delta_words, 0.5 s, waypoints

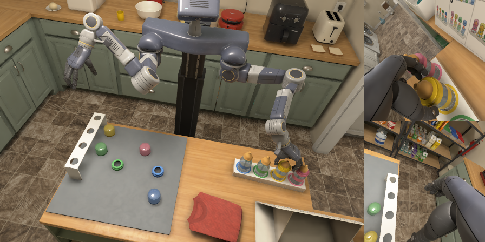R -369 708 876, 0 100 0, -58 0 -82, 96, tips 15 -12 123, 21 106 124, 4 106 125, -13 107 122, -28 104 102. L 548 986 664, 0 100 -1, -95 0 30, 63, tips 15 -8 124, 24 -86 125, 7 -85 126, -10 -40 66, -22 -39 60. Base. Camera 1113, 5 73 68, 100 -7 0

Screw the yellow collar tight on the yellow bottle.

R right 0 tipaway 0 L left 1 down 1 away 1 tipaway 1 ccw 24 close 24t500492500i500508500m500507500r500500500l500500500 B500500500
